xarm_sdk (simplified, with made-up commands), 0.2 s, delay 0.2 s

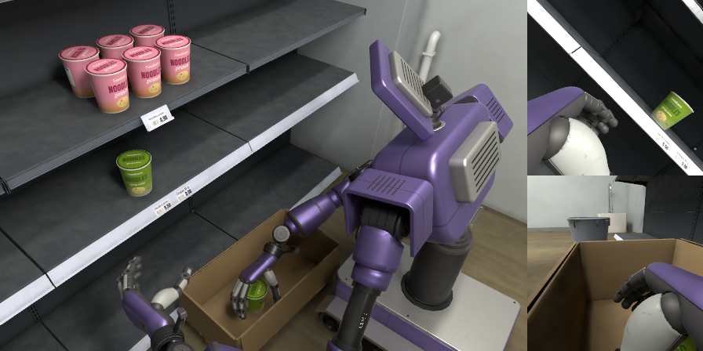R 537 425 111, -48 39 -79, 46 87 15, 140, tips 27 -1 217, 37 165 219, 7 165 219, -22 166 213, -48 165 187. L 658 792 635, 50 -86 -12, -87 -50 -1, 140, tips 26 1 217, 37 -165 220, 7 -165 219, -22 -166 213, -48 -165 188. Camera -129 1288 1735, 48 -61 -63, -78 -63 3
right.set_servo_cartesian([536.9, 424.7, 111.0, 169.0, -36.8, 158.8])
right.set_gripper_position(709)
right.move_thumb(26.6, -1.4, 217.4)
right.move_index(36.7, 164.6, 218.9)
right.move_middle(7.1, 165.4, 219.2)
right.move_ring(-21.8, 166.0, 212.8)
right.move_little(-48.1, 165.5, 187.2)
left.set_servo_cartesian([657.9, 792.1, 634.8, -175.3, -82.9, -64.7])
left.set_gripper_position(708)
left.move_thumb(25.7, 1.4, 217.4)
left.move_index(37.2, -164.9, 219.7)
left.move_middle(7.0, -164.6, 219.5)
left.move_ring(-21.7, -166.0, 212.8)
left.move_little(-47.9, -165.2, 187.7)

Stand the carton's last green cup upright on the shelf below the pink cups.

right.set_servo_cartesian([573.6, 391.4, 113.3, 168.4, -32.4, 152.6])
right.set_gripper_position(706)
right.move_thumb(26.7, -1.3, 217.4)
right.move_middle(7.1, 166.1, 219.2)
right.move_ring(-21.8, 165.9, 212.8)
right.move_little(-48.9, 167.1, 186.3)
left.set_servo_cartesian([657.8, 792.4, 635.0, -175.2, -82.8, -64.7])
left.set_gripper_position(709)
left.move_thumb(25.8, 1.3, 217.5)
left.move_middle(7.0, -164.8, 219.5)
left.move_ring(-21.7, -166.2, 212.8)
left.move_little(-48.4, -167.7, 186.6)
